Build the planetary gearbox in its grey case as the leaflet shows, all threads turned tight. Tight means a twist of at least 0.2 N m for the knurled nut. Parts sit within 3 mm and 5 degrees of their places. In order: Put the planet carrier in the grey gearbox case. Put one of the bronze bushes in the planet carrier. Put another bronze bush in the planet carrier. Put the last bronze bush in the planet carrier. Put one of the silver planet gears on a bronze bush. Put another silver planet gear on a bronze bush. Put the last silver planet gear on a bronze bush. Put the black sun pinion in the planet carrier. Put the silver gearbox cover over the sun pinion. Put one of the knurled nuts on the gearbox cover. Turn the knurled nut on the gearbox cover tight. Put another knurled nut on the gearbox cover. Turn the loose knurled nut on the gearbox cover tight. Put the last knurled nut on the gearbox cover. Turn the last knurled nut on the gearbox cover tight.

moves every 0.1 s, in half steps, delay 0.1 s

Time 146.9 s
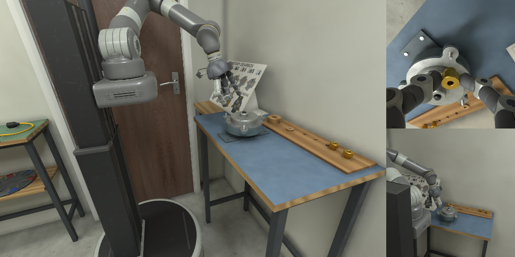C524 R532561453523597488547500588021t500476675i530599675m500521678r470606671e446446512

hold
R499500498
hold
hold
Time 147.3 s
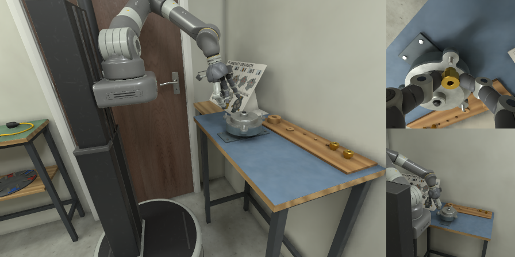C524 R532562453523597488547500588021t500476675i530599675m500521678r470606671e447446512

R500502500
R500506500
R499510498502500499500
R499510498
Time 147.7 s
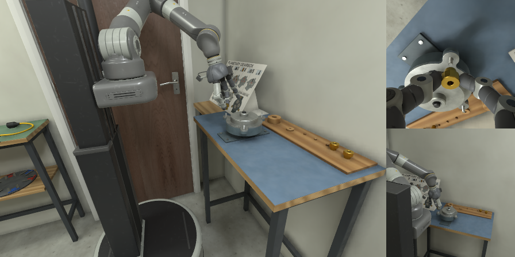C524 R532563453523597489547499588021t500476675i530599675m500521678r470606671e448447512

R499508498502500499500
R500508500
R500508500
R502510499
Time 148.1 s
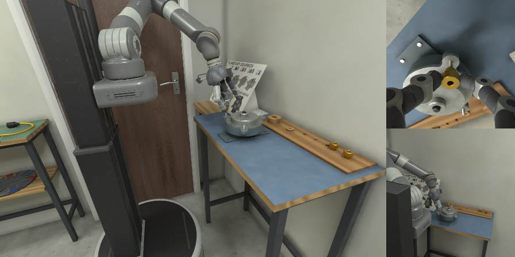C524 R532565452523597489547498588021t500476675i530599675m500521678r470606671e449447512

R500510500
R500508500
R500508500
R500510500
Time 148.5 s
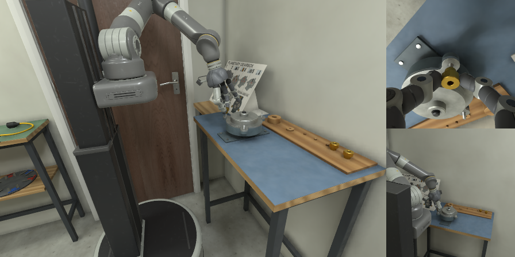C524 R532567452523597489547498588021t500476675i530599675m500521678r470606671e450448512

R500510500e503510505
R500508500500502500500
R500506500500514500500
R500504500500528500500
